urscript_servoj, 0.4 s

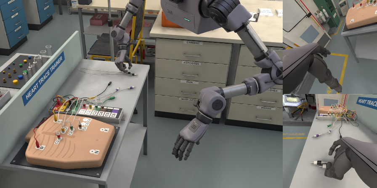R joints -53 62 87 136 -37 -74, 90 -453 28, -26 41 -88, 93 36 -10, 12, tips 15 28 108, 23 65 110, 5 44 74, -11 40 66, -27 38 59. L joints -34 37 124 15 -50 26, 329 383 140, 0 0 -100, -100 0 0, 96, tips 15 12 123, 26 -105 124, 5 -106 125, -16 -106 122, -40 -102 103. Torso joints 616. Base. Camera 1007 1070 1044, -46 -69 -56, -83 56 -1
servoj([-0.9211, 1.0747, 1.5190, 2.3779, -0.6449, -1.2982]) # right
rq_move(223) # right
set_thumb([0.015, 0.028, 0.108]) # right
set_index([0.023, 0.065, 0.110]) # right
set_middle([0.005, 0.044, 0.074]) # right
set_ring([-0.011, 0.040, 0.066]) # right
set_little([-0.027, 0.038, 0.059]) # right
servoj([-0.6002, 0.6515, 2.1663, 0.2552, -0.8734, 0.4597]) # left
rq_move(0) # left
set_thumb([0.015, 0.012, 0.123]) # left
set_index([0.026, -0.105, 0.124]) # left
set_middle([0.005, -0.106, 0.125]) # left
set_ring([-0.016, -0.106, 0.122]) # left
set_little([-0.040, -0.102, 0.103]) # left
set_torso([0.616])
set_base([0.000, 0.000, 0.0000])

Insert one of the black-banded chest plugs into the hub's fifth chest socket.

servoj([-0.9156, 1.0547, 1.5442, 2.2917, -0.6651, -1.2827]) # right
rq_move(226) # right
set_thumb([0.015, 0.029, 0.108]) # right
set_middle([0.005, 0.044, 0.075]) # right
set_ring([-0.012, 0.040, 0.066]) # right
set_little([-0.028, 0.038, 0.059]) # right
